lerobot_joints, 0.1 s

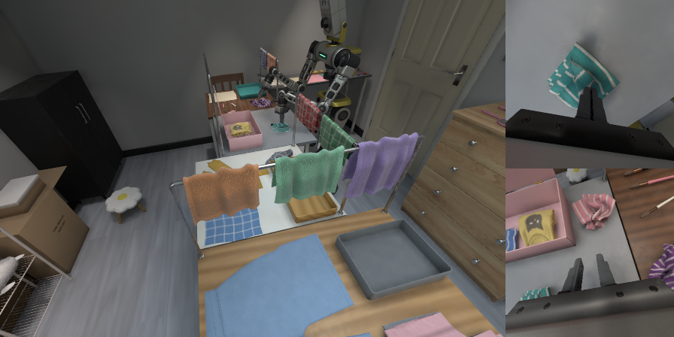R joints 20 -1 -9 109 -3 -94 9, 522 -174 960, 57 0 -82, -1 -100 -1, 26. L joints 23 3 -35 92 15 -108 -23, 408 59 835, 1 1 -100, -87 -50 -1, 2. Torso joints 485. Base. Camera 883 1452 1583, -12 -76 -64, -98 21 -6
{"right_j1.pos": 20.0, "right_j2.pos": -1.0, "right_j3.pos": -8.7, "right_j4.pos": 109.0, "right_j5.pos": -3.2, "right_j6.pos": -94.3, "right_j7.pos": 8.5, "right_grip.pos": 23, "left_j1.pos": 22.9, "left_j2.pos": 2.7, "left_j3.pos": -35.4, "left_j4.pos": 91.6, "left_j5.pos": 15.1, "left_j6.pos": -108.1, "left_j7.pos": -22.7, "left_grip.pos": 2, "t1.pos": 485.3, "forward.pos": 0.0, "left.pos": 0.0, "turn_left.pos": 0.0}

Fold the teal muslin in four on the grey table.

{"right_j1.pos": 19.9, "right_j2.pos": -1.0, "right_j3.pos": -8.7, "right_j4.pos": 109.0, "right_j5.pos": -3.2, "right_j6.pos": -94.3, "right_j7.pos": 8.5, "right_grip.pos": 23, "left_j1.pos": 23.0, "left_j2.pos": 1.9, "left_j3.pos": -33.1, "left_j4.pos": 91.8, "left_j5.pos": 13.7, "left_j6.pos": -109.0, "left_j7.pos": -18.0, "left_grip.pos": 3, "t1.pos": 485.3, "forward.pos": 0.1, "left.pos": 0.0, "turn_left.pos": 0.0}
